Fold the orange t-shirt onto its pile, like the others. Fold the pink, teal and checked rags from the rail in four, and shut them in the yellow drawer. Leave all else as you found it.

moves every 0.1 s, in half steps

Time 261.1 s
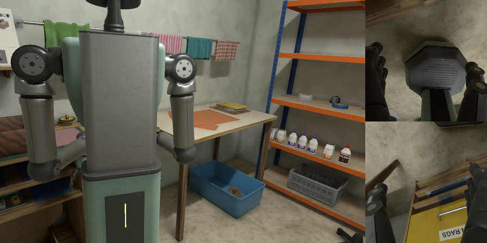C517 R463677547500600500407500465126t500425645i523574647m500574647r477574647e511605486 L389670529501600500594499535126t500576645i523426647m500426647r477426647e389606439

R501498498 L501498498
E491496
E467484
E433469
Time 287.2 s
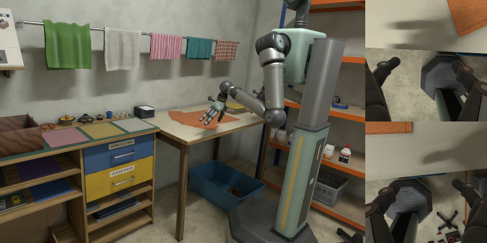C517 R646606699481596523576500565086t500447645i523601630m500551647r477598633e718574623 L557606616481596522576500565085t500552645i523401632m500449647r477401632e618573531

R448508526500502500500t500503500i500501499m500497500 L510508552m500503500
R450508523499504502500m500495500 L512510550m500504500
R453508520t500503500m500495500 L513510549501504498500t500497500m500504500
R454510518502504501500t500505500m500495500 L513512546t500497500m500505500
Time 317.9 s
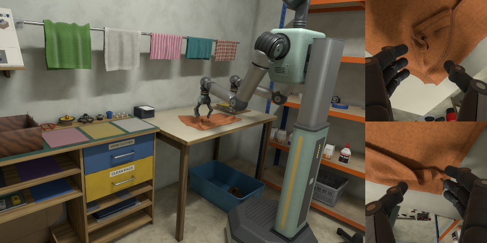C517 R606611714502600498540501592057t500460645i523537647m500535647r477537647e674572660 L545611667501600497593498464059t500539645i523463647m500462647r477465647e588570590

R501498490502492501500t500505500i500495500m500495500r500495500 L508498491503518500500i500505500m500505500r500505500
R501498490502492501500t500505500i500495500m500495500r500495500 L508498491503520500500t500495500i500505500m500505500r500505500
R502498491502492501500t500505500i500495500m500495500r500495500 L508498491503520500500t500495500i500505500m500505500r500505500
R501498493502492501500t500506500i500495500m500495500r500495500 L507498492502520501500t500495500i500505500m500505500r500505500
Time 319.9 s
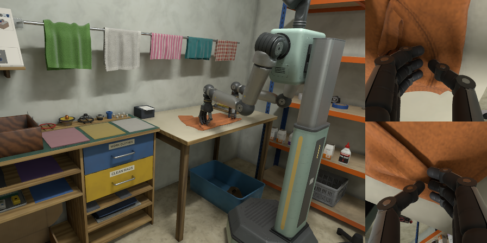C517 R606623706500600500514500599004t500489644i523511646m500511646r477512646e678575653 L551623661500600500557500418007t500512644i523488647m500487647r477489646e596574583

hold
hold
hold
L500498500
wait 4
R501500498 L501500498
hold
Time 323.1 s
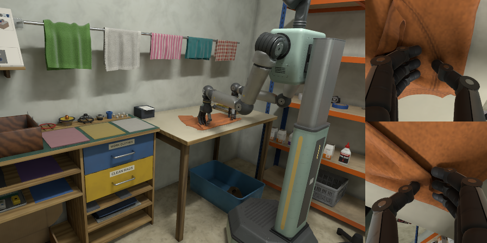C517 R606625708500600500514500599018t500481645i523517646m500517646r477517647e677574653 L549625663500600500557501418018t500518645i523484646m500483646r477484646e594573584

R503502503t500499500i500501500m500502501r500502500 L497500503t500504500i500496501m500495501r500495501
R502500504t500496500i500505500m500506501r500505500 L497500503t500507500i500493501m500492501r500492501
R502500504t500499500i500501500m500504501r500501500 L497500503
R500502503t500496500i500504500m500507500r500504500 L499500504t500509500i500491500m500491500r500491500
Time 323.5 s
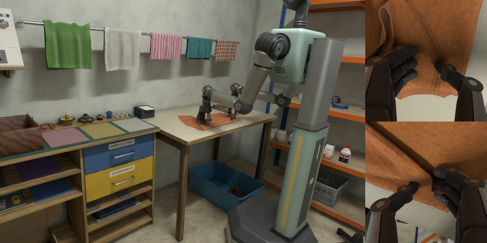C517 R607625709501600500514500599025t500479645i523520646m500521647r477520647e677574654 L549625664500600501557501418029t500523644i523479647m500477647r477478646e594573585

R500502503t500499500i500501500m500504500r500501500 L497500503r500493500
R503500503t500495500i500504500m500508500r500504500 L497500503t500510500i500490500m500491500r500491500
R503500503t500498500i500501500m500505501r500501500 L497500503t500509500i500491500m500493500r500492500
R502500504t500495500i500504500m500508500r500504500 L499502502t500512500i500489500m500491500r500490500
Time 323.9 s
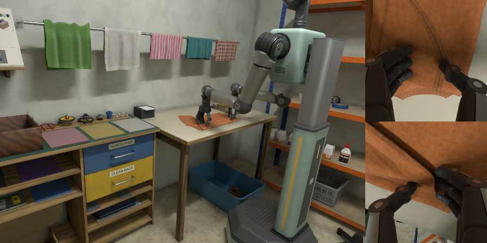C517 R607626710500600500514500599032t500476645i523523647m500525646r477523646e677574654 L548625665500600501557501418043t500530644i523471646m500470646r477470646e593573586

R502500504t500498500i500501500m500505501r500502500 L499500502t500511500i500491500m500492500r500491500
R502500504t500495500i500504500m500508500r500505500 L497500503t500512500i500489500m500490500r500490500
Rt500498500i500502500m500505501r500502500 L497500503t500510500i500490500m500490500r500491500
R502502504t500495500i500505500m500508500r500505500 L497500503t500510500i500491500m500491500r500492500
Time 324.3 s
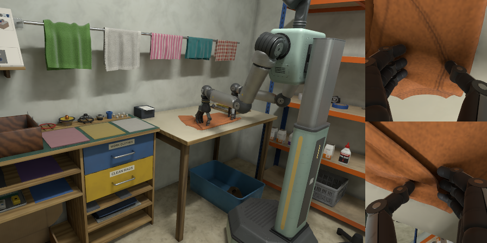C517 R607626711501600500514500599040t500472645i523526647m500530646r477526646e677574654 L547625666500600501557501418063t500541644i523459646m500460646r477460646e592572587

Rt500498500i500502500m500505501 L499500502i500493500m500493500r500493500
R503500503t500496500i500504500m500508501r500507500 L500500503t500500501i500502501m500502501r500501501
R502500504i500501500m500506501r500505500 L499500504t500493500i500504500m500504500r500505500
R503500505t500494500i500504500m500509501r500508500 L497500503t500486499i500508500m500508500r500508500
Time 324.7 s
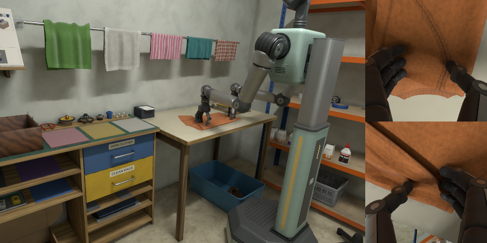C517 R607626712501600500514500599045t500469645i523530647m500532646r477531646e676574655 L547625667500600501557501418064t500541644i523459646m500459646r477459646e592572588

R503502505t500498500i500501500m500507501r500505500 L497502503t500486499i500507500m500507500r500508500
Rt500495500i500505500m500510500r500507500 L499498502t500492499i500504500m500504500r500504500
R503500503t500498500i500502500m500508500r500504500 L499496502t500499500
R503500503t500494500i500505500m500511500r500507500 L497496503t500509501i500497500m500496500r500496500
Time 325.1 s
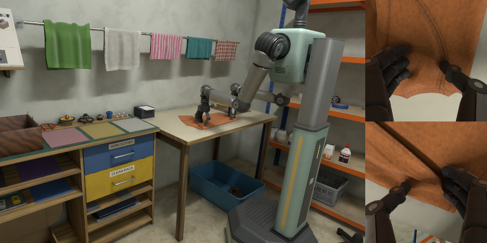C517 R607626713501600500514500599054t500465645i523533647m500537646r477537646e676574655 L546625668500600501557501418049t500531644i523464646m500465646r477465646e591571589

R502500504t500497500i500502500m500508501r500504501 L497496503t500505501i500502500m500501500r500501500
R502500504t500494500i500505500m500510500r500506500 L497496503t500507501i500499500m500498500r500498500
R502500504i500502500m500508501r500503501 L497498503t500503500i500501500m500501500r500500501
R503502503t500493500i500505500m500510500r500505500 L497498503t500505500i500496500m500496500r500496500
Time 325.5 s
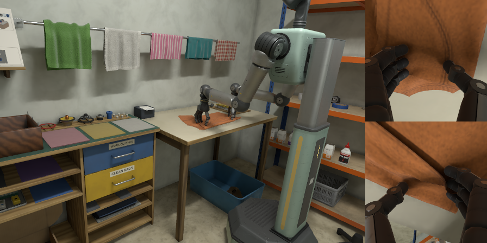C517 R607626714501600500514500599064t500461645i523537647m500542646r477543647e676574656 L545624669500600500557501418056t500538645i523464646m500464646r477463647e591571590

R503500503t500496500i500503500m500507500r500502500 L499498504t500501500i500499500m500499500r500499500
R503500503t500495501i500506500m500509500r500504500 L499498504t500504501i500496501m500496501r500497500
R503500505t500497500i500503500m500507500r500502500 Lt500501500i500499500m500499500r500499500
Rt500495500i500505500m500509500r500504500 L499498502t500504500i500496500m500496500r500496500
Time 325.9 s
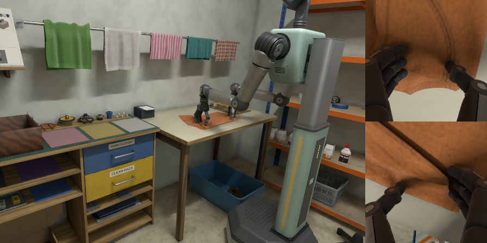C517 R607626715501600500514499599073t500456645i523542647m500547646r477546647e676574656 L545624670500600500557501418062t500540645i523461647m500461647r477461647e590570590

R502500504i500503500m500506500r500502500 L497498503t500501500i500499500m500499500r500499500
R502502504t500493500i500505500m500508500r500505500 L497498503t500504500i500496500m500496500r500496500
R502500504t500495500i500502500m500505500r500502500 L497500503t500501500i500499500m500499500r500499500
R502500504t500492500i500505500m500508499r500505499 L497500503t500504500i500497500m500497500r500496500
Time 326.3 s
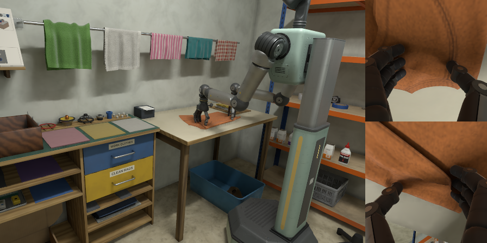C517 R607626716501600501514499599081t500451645i523545647m500550647r477550647e675573656 L544624671500600500557501418067t500543645i523458647m500458647r477458647e589570591

R502500504t500494500i500503500m500506499r500502499 L497498503t500501500i500499500m500499500r500499500
R502500504t500492500i500506500m500509499r500503500 L499498504t500504500i500496500m500496500r500497500
R503500503t500495500i500502500m500506500r500499501 L499498504t500501500i500499500m500499500r500500499
R503500503t500492499i500504500m500508500r500502501 L499498502t500504500i500496500m500496500r500497500
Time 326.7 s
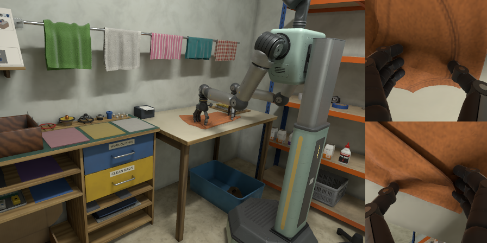C517 R608626717501600500514499599092t500446645i523550647m500556646r477552646e675573657 L544624672500600500557501418071t500545645i523456647m500456647r477456646e589569592

R503500503t500495499i500502500m500504500r500500501 L499498502t500501500i500499500m500499500r500499500
R502500504t500493499i500505500m500506500r500504500 L497498503t500504500i500496500m500496500r500496500
R502500504t500496500i500502500m500504500 L497498503t500501500i500499500m500499500r500499500
Rt500494499i500505500m500506499r500506499 L497500503t500504500i500497500m500497500r500496500
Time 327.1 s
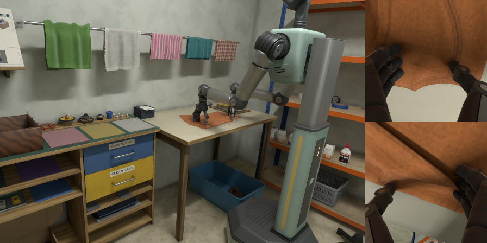C517 R608626718501600500514499599102t500439644i523554647m500560646r477555647e675573657 L543624673500600500557501418076t500547645i523454647m500454647r477454646e588569593

R503500503i500502499m500503499 Lt500501500i500499500m500499500r500499500
R503500503t500494499i500505500m500506499r500508499 L499498502t500504500i500496500m500496500r500496500
R502500504i500502500m500503500r500505500 L497498503t500501500i500499500m500499500r500500501
Rt500495499i500505500m500506499r500507499 L499498504t500504500i500496500m500497500r500497500
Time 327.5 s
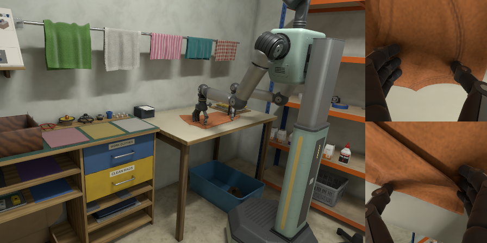C517 R608626719501600500514499599109t500435644i523558647m500562646r477561646e675573658 L542624673500600500557501418081t500550645i523452647m500451647r477451647e587568594

R502500504t500492499i500506500m500509499r500509499 L499498504t500506500i500494500m500494500r500494500
Lt500509500i500491500m500491500r500491500
Rt500494500 Lt500511500i500489500m500489500r500489500
Rt500497501m500503500r500502500 Lt500513500i500488500m500489500r500489500
